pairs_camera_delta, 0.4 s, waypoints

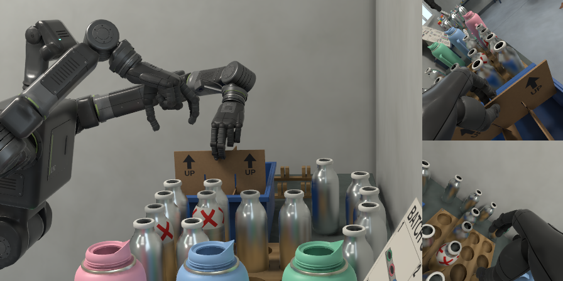R -78 -41 1454, 23 96 18, 97 -20 -17, 63, tips 15 8 124, 24 86 126, 6 86 125, -10 40 66, -21 39 59. L 23 37 1774, -4 99 12, 26 -11 96, 0, tips 17 -45 121, 21 -59 123, 5 -58 121, -9 -33 67, -20 -33 62. Base. Camera 1384, -5 -98 -21

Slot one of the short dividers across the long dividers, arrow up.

R: position x=+0 y=+0 z=+0 grip=-1 thumb thumb_x=+0 thumb_y=+0 thumb_z=+0 index index_x=+0 index_y=+0 index_z=+0 middle middle_x=+0 middle_y=+0 middle_z=+0 ring ring_x=+0 ring_y=+0 ring_z=+0 little little_x=+0 little_y=+0 little_z=+1 | L: position x=+3 y=+42 z=+9 rotation rx=+0.1 ry=+0.5 rz=+0.2 thumb thumb_x=+1 thumb_y=-10 thumb_z=-4 index index_x=+0 index_y=+6 index_z=-2 middle middle_x=-1 middle_y=+4 middle_z=-2 ring ring_x=-1 ring_y=+0 ring_z=+1 little little_x=+0 little_y=+0 little_z=+0 | base forward=+0 left=+0 turn_left=+0.0
